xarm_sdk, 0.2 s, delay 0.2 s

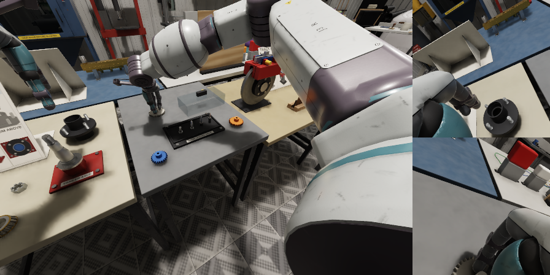R 895 -332 31, 0 0 -100, 75 -67 0, 15, tips 21 39 154, 30 76 155, 6 74 155. L 798 -5 262, 0 0 -100, -100 0 0, 119, tips 22 14 152, 30 -130 154, 6 -130 154. Base. Camera 234 -58 444, 52 -51 -68, -70 -72 0
right.set_servo_cartesian([895.4, -332.3, 31.3, -179.9, -0.3, 48.3])
right.set_gripper_position(110)
right.move_thumb(21.3, 39.2, 153.9)
right.move_index(29.8, 75.9, 154.9)
right.move_middle(5.8, 74.1, 155.4)
left.set_servo_cartesian([797.8, -4.6, 262.0, -180.0, 0.0, -90.0])
left.set_gripper_position(850)
left.move_thumb(21.5, 13.6, 151.9)
left.move_index(29.9, -129.6, 153.6)
left.move_middle(5.8, -130.2, 154.5)
base.move(0.0, 0.0, 0.0)

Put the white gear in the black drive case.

right.set_servo_cartesian([893.9, -332.3, 33.0, -179.9, -0.3, 48.3])
right.set_gripper_position(2)
right.move_thumb(22.5, 50.3, 151.4)
right.move_index(29.8, 69.6, 153.4)
right.move_middle(5.8, 72.5, 153.2)
left.set_servo_cartesian([797.8, -4.6, 261.9, -180.0, 0.0, -90.0])
base.move(0.1, 0.0, 0.0)
